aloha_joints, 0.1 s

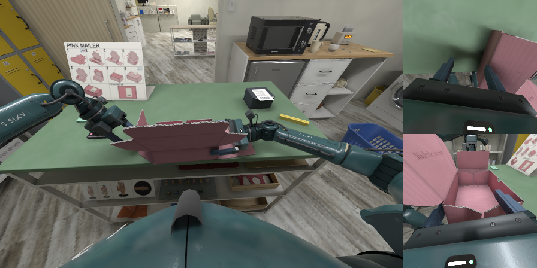R joints 53 52 -73 96 -23 46 -110, 445 -68 924, 1 99 -12, 98 2 20, 110. L joints 70 60 -67 101 -80 81 40, 459 230 928, 1 -42 -91, 2 -91 42, 69. Torso joints 358. Base. Head -4 45. Camera 107 -6 1289, 70 -5 -71, -7 -100 0
[1.222, 1.050, -1.175, 1.768, -1.390, 1.409, 0.693, 0.63, 0.918, 0.905, -1.277, 1.674, -0.407, 0.806, -1.916, 1.00, 0.358, 0.000, 0.000, 0.000, -0.074, 0.792]

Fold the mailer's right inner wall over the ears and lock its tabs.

[1.243, 0.984, -1.171, 1.778, -1.394, 1.411, 0.773, 0.63, 0.911, 0.899, -1.288, 1.661, -0.417, 0.792, -1.915, 1.00, 0.358, 0.000, 0.000, 0.000, -0.074, 0.792]
